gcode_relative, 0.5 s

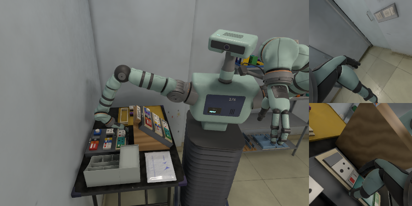R 72 -576 55, 0 2 -100, -23 97 2, 50, tips 12 7 104, 17 70 105, 3 70 105. L 534 -7 502, 0 0 -100, -100 0 0, 81, tips 13 10 103, 18 -89 104, 3 -90 105. Base. Camera 956 -258 783, -88 -10 -47, -12 99 1

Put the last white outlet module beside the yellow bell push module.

T1 G91 G1 X-0.3 Y0.1 Z22.3 A-1.0 B-0.3 C0.0 S54.3
T1 M100 (thumb) 0.1 0.1 0.1
T1 M100 (index) 0.1 2.8 -0.3
T1 M100 (middle) 0.0 2.7 0.0
